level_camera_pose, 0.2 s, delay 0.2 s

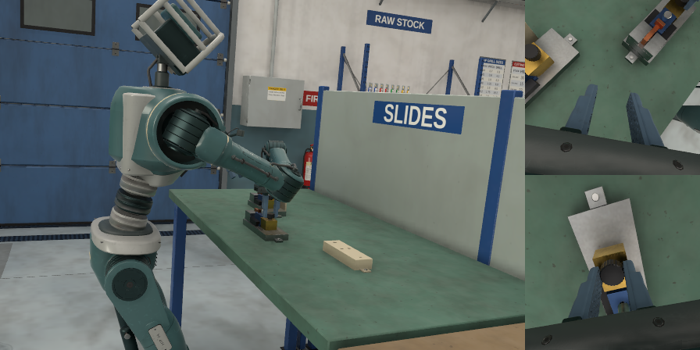R 53 379 1622, 0 100 -1, -94 0 -34, 27. L -75 297 1872, 46 82 -35, -61 0 -79, 36. Base. Camera 451, 1 15 99, 100 -7 0
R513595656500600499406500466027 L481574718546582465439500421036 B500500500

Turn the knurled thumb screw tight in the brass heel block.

R513594656500600499408500461042
